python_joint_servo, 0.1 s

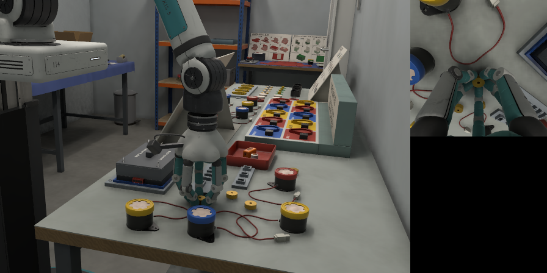R joints 18 49 101 0 29 -91, 562 -159 816, 0 0 -100, 28 96 0, 19, tips 0 -18 145, 16 -6 146, 10 14 146, -10 15 146, -17 -6 146. Torso joints 734. Base. Camera 758 -904 1168, -24 93 -28, 97 26 4
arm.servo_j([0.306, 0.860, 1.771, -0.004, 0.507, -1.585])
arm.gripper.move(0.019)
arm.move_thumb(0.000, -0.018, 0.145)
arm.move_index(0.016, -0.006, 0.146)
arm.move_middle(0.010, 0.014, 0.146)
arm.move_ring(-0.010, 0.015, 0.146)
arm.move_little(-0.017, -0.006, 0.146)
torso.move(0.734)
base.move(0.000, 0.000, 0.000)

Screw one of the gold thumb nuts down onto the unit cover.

arm.servo_j([0.305, 0.806, 1.800, -0.004, 0.532, -1.618])
arm.gripper.move(0.004)
arm.move_thumb(0.000, -0.010, 0.141)
arm.move_index(0.003, -0.001, 0.139)
arm.move_middle(0.002, 0.003, 0.139)
arm.move_ring(-0.002, 0.003, 0.139)
arm.move_little(-0.004, -0.001, 0.139)
